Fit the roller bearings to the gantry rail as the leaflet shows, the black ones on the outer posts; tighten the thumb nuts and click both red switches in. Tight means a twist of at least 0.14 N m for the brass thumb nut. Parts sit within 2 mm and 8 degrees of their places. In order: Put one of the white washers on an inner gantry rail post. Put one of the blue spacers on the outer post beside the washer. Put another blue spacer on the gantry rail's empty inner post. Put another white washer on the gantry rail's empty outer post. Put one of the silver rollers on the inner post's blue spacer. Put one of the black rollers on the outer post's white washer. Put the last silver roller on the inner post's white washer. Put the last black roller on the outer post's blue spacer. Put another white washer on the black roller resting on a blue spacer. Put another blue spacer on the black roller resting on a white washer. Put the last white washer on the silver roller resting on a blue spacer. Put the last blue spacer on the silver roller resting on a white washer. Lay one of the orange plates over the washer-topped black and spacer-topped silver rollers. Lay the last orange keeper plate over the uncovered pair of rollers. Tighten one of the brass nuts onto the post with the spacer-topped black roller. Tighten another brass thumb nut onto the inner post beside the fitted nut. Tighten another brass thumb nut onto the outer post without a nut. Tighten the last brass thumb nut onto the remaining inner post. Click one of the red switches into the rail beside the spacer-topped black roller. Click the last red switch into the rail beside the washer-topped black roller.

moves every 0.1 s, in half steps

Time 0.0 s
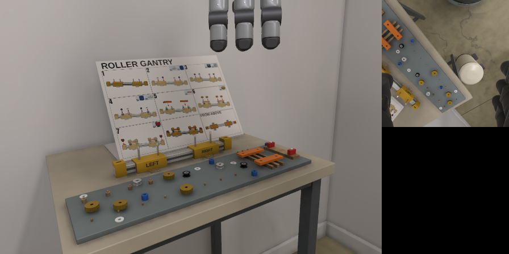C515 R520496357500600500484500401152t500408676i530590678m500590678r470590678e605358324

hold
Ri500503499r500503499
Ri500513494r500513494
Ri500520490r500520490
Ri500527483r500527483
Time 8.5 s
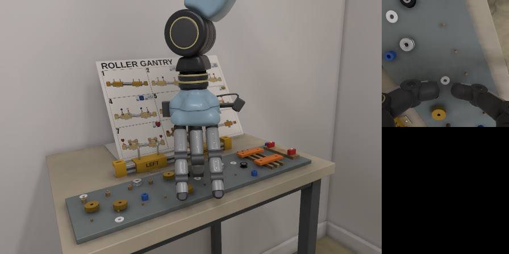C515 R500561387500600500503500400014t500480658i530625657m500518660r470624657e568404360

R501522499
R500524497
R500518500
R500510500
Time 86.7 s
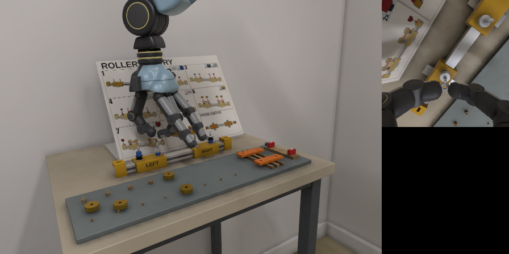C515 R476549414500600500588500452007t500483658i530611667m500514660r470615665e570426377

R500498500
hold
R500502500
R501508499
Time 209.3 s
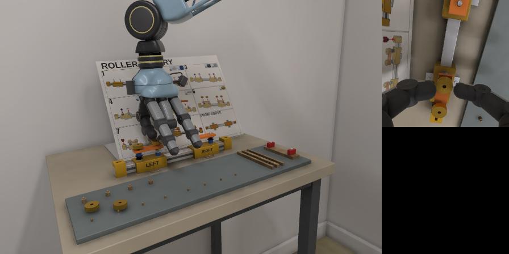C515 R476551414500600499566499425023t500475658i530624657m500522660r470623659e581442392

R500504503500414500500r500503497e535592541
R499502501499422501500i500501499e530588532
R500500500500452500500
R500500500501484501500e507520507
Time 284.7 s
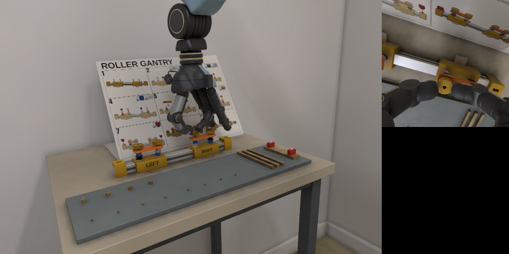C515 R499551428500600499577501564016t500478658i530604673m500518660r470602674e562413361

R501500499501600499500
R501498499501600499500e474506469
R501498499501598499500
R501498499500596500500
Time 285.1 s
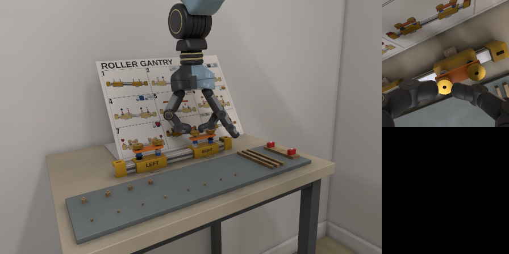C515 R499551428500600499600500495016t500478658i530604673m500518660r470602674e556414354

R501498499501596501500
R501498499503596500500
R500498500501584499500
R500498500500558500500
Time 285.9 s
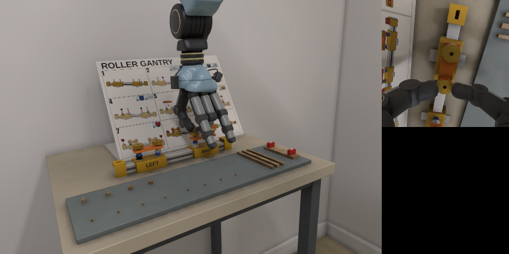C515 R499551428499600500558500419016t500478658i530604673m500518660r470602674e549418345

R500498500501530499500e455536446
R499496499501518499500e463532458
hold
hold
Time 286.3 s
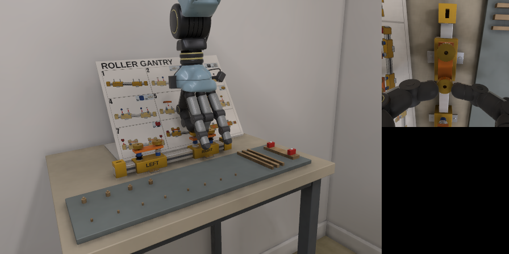C515 R499551427500600500549500413016t500478658i530604673m500518660r470602674e543423338

hold
R500500500500494500500t500503498m500496498r500503498
R500500500500484500500t500501500m500499500r500501500
R500500500500454500500t500499500m500501500
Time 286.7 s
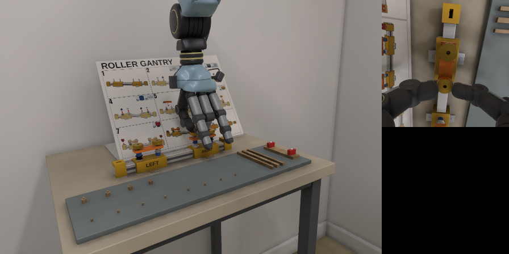C515 R499551427500600500553500415017t500478658i530604673m500518660r470601674e543423338

R503502500500426500500
R503502500500410500500t500498500m500502500
R500500500500404500500t500497500i500504498m500503500r500504498
R500498500499404499500i500508495r500508495
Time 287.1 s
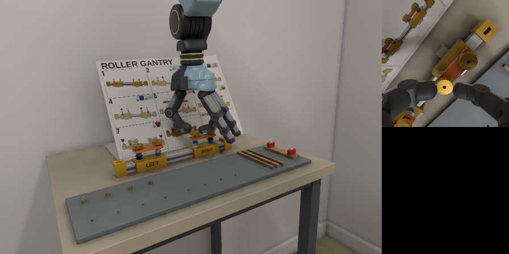C515 R499552428500600500596500470021t500476658i530606672m500521661r470606672e547419343

R500498500499404499500t500499500i500510493r500511493
R500498503499404501500i500508494r500514489
R499500501499404501500i500505496
R499500501500404500500i500513489r500507495
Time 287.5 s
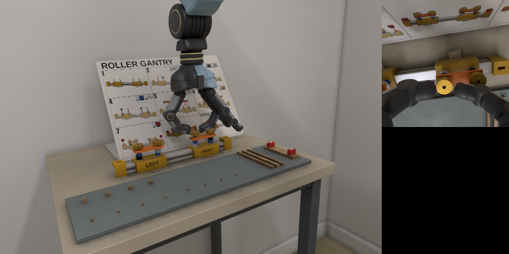C515 R499551428500600500592500540023t500476658i530612667m500522661r470615665e552416350

R499500501500404500500r500506495
R499498501500404500500
R499498501499422499500r500507494
R499500499499460499500i500503497
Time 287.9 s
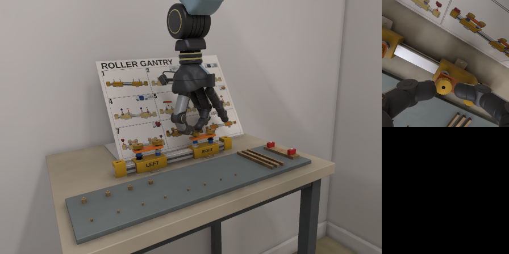C515 R499551428501600500552500586023t500476658i530620661m500522661r470623659e557415355

R499500499499490501500i500503497
hold
Ri500506494
R501502499500502500500t500504500m500496500
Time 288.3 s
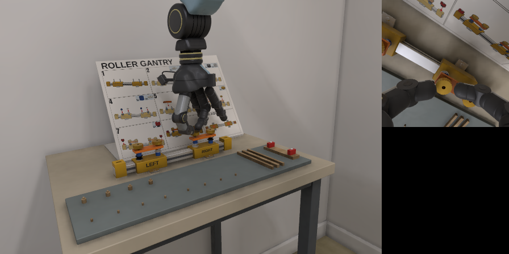C515 R499551428500600500551500586023t500476658i530619662m500522661r470625657e557414356

R500502497500504500500t500505500m500494500
R500500500500510500500t500505500
R501500501500518500500t500499499i500506495m500494499
R501500501500538500500t500501498i500505495m500497498r500499500
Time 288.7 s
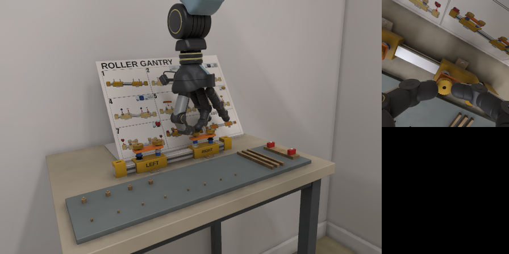C515 R499551428500600500559500580017t500477659i530621660m500517661r470625657e557414355

R501500499500568500500t500503497i500502499m500495496r500497503
R500500497500588500500t500506497i500495504m500493496r500493506
R500500497501596499500i500492506r500493506
R501498499501598499500i500492506r500490508
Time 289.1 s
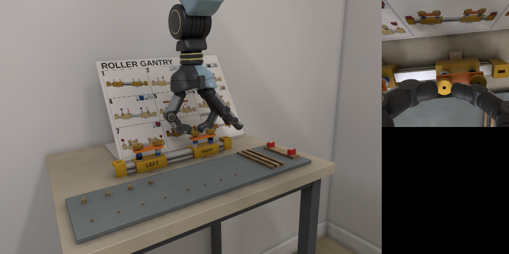C515 R499551428500600499593500537017t500478658i530618662m500518660r470617663e552416350

R501500499500598500500i500492506r500492506
R501500499501596501500i500492505
R500500497501594499500i500492505r500497502
R500500497501594499500i500492505
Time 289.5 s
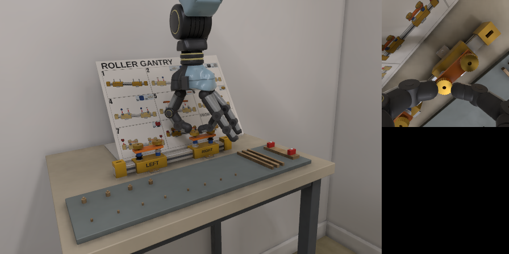C515 R500552428500600500591500459016t500478658i530607670m500518660r470608670e547419343

R500500497500592500500i500492505
R500500497501592501500i500492505
R499498499500582500500
R499498499500548500500
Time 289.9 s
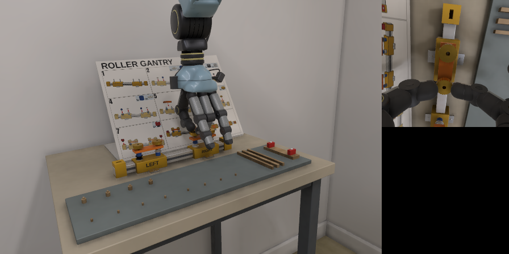C515 R500552427500600500550500413016t500478658i530599675m500518660r470606672e543423338

hold
hold
R499500499501492499500r500502499
R500500500500482500500t500502499m500497499r500501499
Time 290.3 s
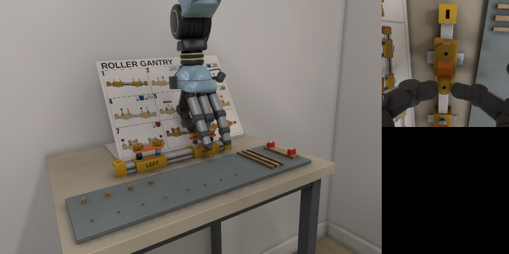C515 R500552427500600500551500414016t500478658i530598676m500518660r470607671e542423337

R500500500500454500500t500499500m500500501r500499500
R500500500500424500500m500501500r500499500
R501500501499408499500m500501500r500498502
R503500503499404499500t500498500m500502500r500497502
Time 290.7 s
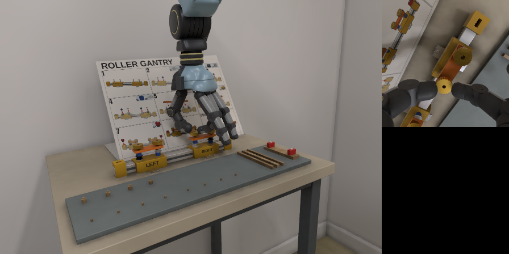C515 R500552427500600500589500454018t500477658i530598676m500519661r470605672e545421341

R500500503500404500500t500497500i500506496m500504500r500503499
R499498501500404500500t500499500i500515491r500513491
R499498501500404500500i500520487r500517488
R499498501499404501500i500516489r500514489
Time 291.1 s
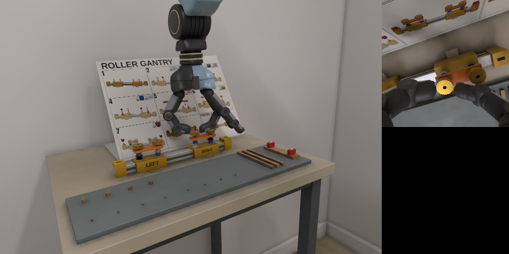C515 R499551428500600500597500523023t500476658i530615665m500522661r470618663e550417347

R500500500497406500500i500512491m500500499
R499500501499406499500i500507494r500505496
R497500500500404500500r500505496
R499498501499422501500i500502498
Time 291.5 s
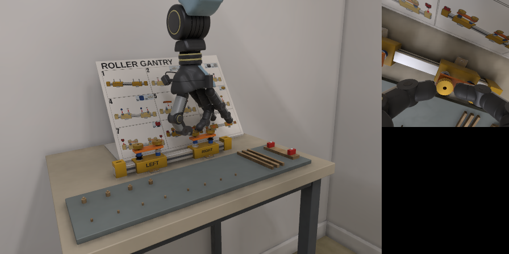C515 R499552428500600500560500580023t500476658i530623658m500522660r470623658e555415353

R501498501499460501500r500502498
Ri500501499
hold
Rr500503497
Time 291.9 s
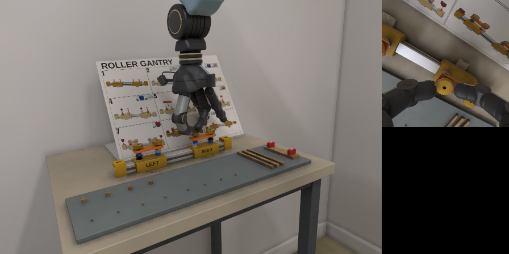C515 R499551428500600500551500586023t500476658i530624657m500522660r470622659e557415355

Rt500503499m500497500r500502498
R500500500500504500500t500505499m500495500
R500500500500510500500
R500500500500518500500t500499500m500495500r500503497
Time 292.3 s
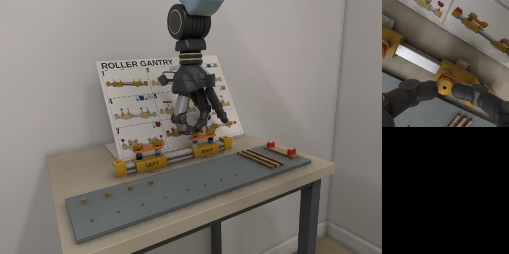C515 R499551428500600499554500584017t500478658i530624657m500518660r470621660e557415355

R501500501500536500500t500500499m500499499
R501500499500566500500t500502498i500498502m500497498r500502498
R500500497501588499500t500505498i500493506m500495497r500498502
R500500497501596499500t500505498i500493506m500493497r500494505
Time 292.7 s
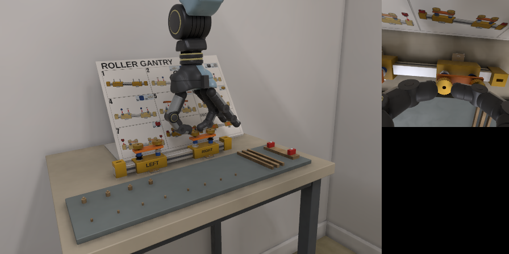C515 R499551428500600499589500545017t500478658i530620661m500518660r470619662e553416351

R501500499501598501500t500505498i500492506r500492506
R501500499501598501500t500505498i500492506m500492497r500492506
R501500499501596499500i500492506r500494504
R500500497501594499500i500492505m500492496r500494504
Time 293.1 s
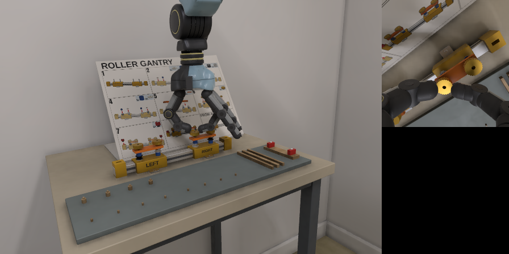C515 R500551428500600500597500475017t500478658i530611668m500518660r470610669e548419344

R500500497500594500500i500492505r500495503
R500500497500592500500i500492505r500495503
R499500499500592500500i500492505r500496502
R499500499500582500500i500493503r500496502
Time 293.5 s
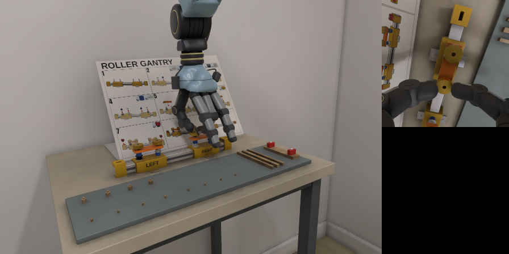C515 R500552427499600500560500420016t500478658i530601674m500518660r470604672e543423339

R499500499500548500500i500496502r500496502
Ri500497501r500496502
Ri500496501r500496502
hold
R500500500500496500500t500503498i500499500m500495497
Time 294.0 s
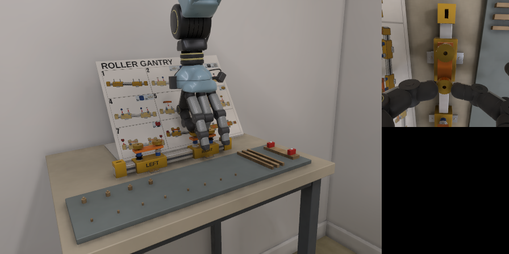C515 R500552427500600500548500412016t500478658i530594676m500518660r470599675e542424337

R500500500500492500500t500501500i500503499m500499500r500501499
R500500500500478500500t500499500m500501500r500502499
R500500500500448500500
R500500500500420500500t500498500m500502500
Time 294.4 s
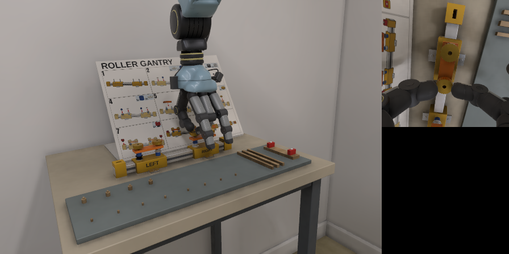C515 R499552427499600500564500423018t500477658i530597675m500518660r470601674e543423338

R501500501500408500500t500498500i500503499m500503500r500503498
R501500501500404500500i500514492m500503500r500513492
R501498501500404500500i500519489r500516490
R501500501499404499500i500518488r500516489
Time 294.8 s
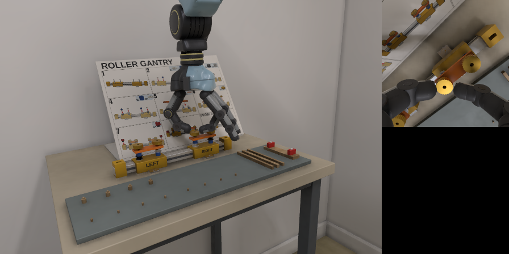C515 R499552428500600500596500474022t500476658i530606671m500521660r470609669e548419344

R499500501499404499500i500513490r500511491
R497500503500404500500i500505495r500507494e530484535
R499498501499404501500i500505496
R500498500499406501500i500505496r500503498
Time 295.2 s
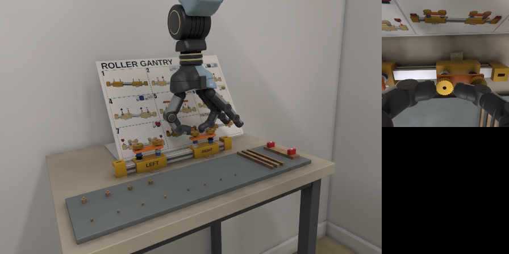C515 R499552428500600500586500551023t500476658i530619662m500522660r470623658e553416351

R497498500500406500500t500501500i500504497
R497498500500430500500i500504496
R500500500500466500500i500502498r500501499
Ri500503497
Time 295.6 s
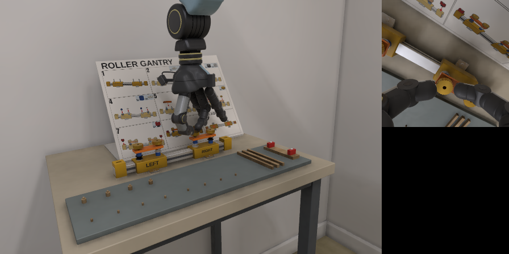C515 R499551428500600500552500586022t500476658i530622660m500522660r470623658e557415355

R500500500i500504496
hold
hold
R501500499500504500500t500502500i500503497m500497500r500501499
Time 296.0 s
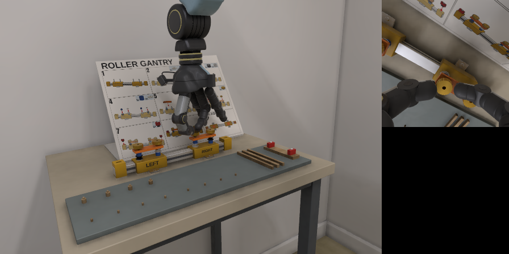C515 R499551428500600500551500586022t500476658i530622660m500522660r470623658e557415355

R501500499500506500500t500505500m500495500
R500500500500514500500m500495500
R500500500500528500500t500499500m500495500r500502498
R501500501500556500500t500501499m500498499
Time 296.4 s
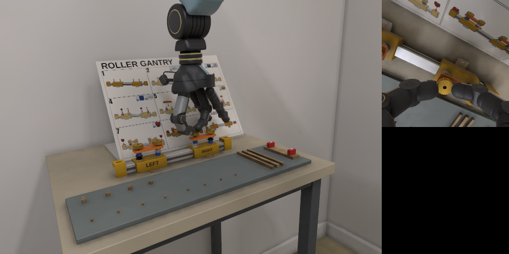C515 R499551428500600500560500580016t500478659i530621660m500518661r470622659e556415354

R501502499500582500500t500503497i500502498m500495497r500500499
R501500499500594500500t500505497i500497502m500493496r500496503
R501500499500596500500t500505497i500494505r500493506
R501500499501598501500t500506497i500493505m500492496r500494505
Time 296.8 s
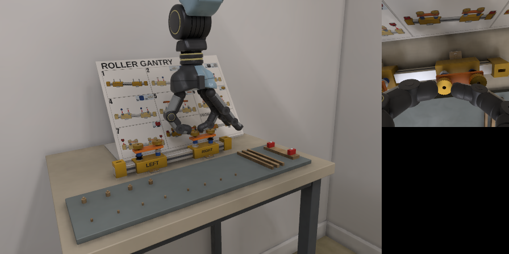C515 R499552428500600499594500535017t500478658i530616664m500518660r470616664e551417349

R501500499503598500500i500495503r500495503
R500500497501596499500i500496503r500495503
R500500497500594500500i500493504
R500500497500592500500
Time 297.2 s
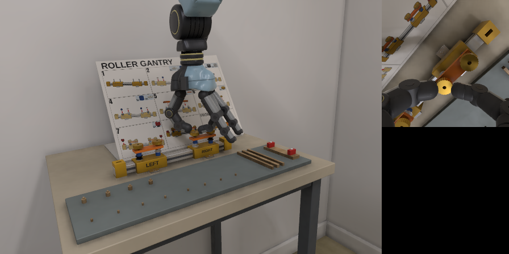C515 R500552428500600500590500457016t500478659i530609670m500518660r470604673e546420342

R500500497500592500500i500496502r500504497
R499500499500590500500i500495502r500505497
R499500499500562500500i500495503
Ri500494503
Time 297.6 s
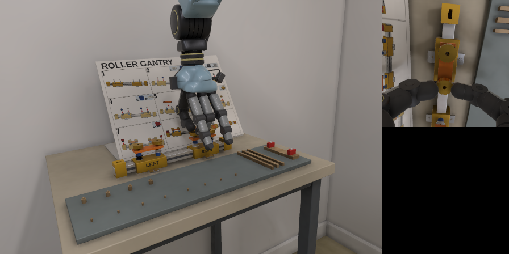C515 R500552427499600500553500415016t500478659i530602673m500518660r470604673e542424338

hold
hold
R500500500500494500500t500503498m500495498
R500500500500484500500t500501500i500501500m500499500
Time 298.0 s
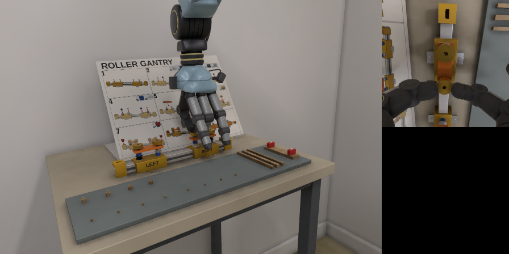C515 R500552427500600500550500413016t500478659i530597675m500518660r470608670e542424337

R500500500500454500500t500499500i500502499m500501500
R500500500500424500500r500499500
R501500501500408500500t500498500m500502500
R501500501500404500500t500498500m500502500
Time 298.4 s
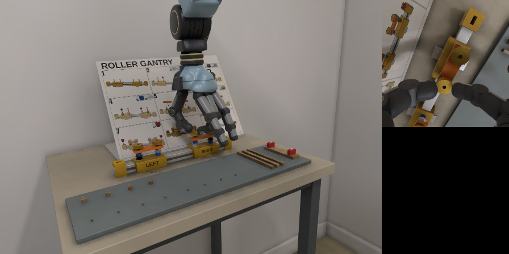C515 R499552427500600500584500446018t500477659i530599675m500519660r470606671e545421341

R501498501500404500500t500497500i500502499m500503500r500501500
R501498501500404500500t500499500i500513492r500509494
R500498503500406500500i500516490r500513491
R499500501500406500500i500516489
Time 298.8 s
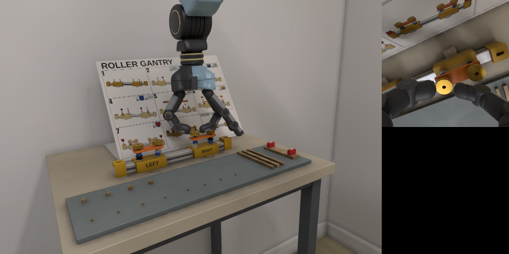C515 R499552428500600500599500514023t500475659i530609668m500522661r470614666e550417347

R497500500499404499500t500501499i500513490r500509492
R497500500499404499500i500510493r500506495
R499498501499404501500i500506495r500505496
R499498501499422501500
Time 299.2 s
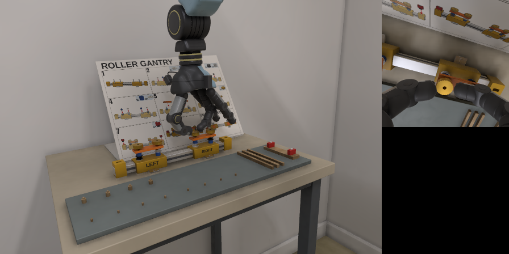C515 R499552428500600500566500575023t500476658i530623658m500522661r470624658e555415353

R500498500500460500500i500502499
R499500499500490500500
Rr500501499
R501500501
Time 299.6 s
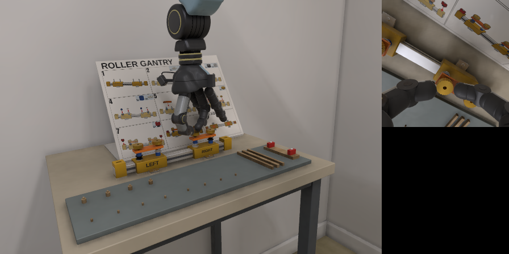C515 R499551428500600500551500586022t500476658i530625657m500522661r470624658e557415355

hold
Rt500501500m500498499
R500500500500502500500t500505500m500494499
R500500500500506500500
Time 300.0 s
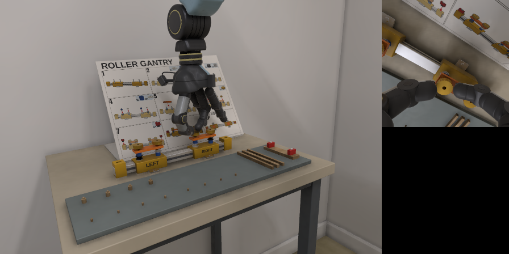C515 R499552428500600500552500586019t500477658i530625657m500520660r470623658e556415355

R501500499500514500500t500501500m500495500
R503500500500524500500m500499499
R501500499500552500500t500502499i500498502m500496498r500500499
R501500499500580500500t500504497i500494505m500494496r500496503
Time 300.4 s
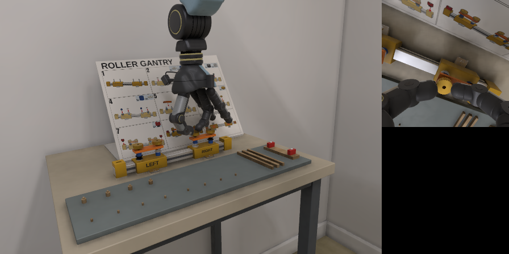C515 R499552428500600500569500573017t500477658i530624657m500518660r470622659e555415353

R501500499500594500500t500505497i500493506m500493496r500492506
R501500499500596500500t500506497i500492506m500492496r500493505
R501500499501596499500i500492506r500496503
R501500499501598499500i500492506r500499501
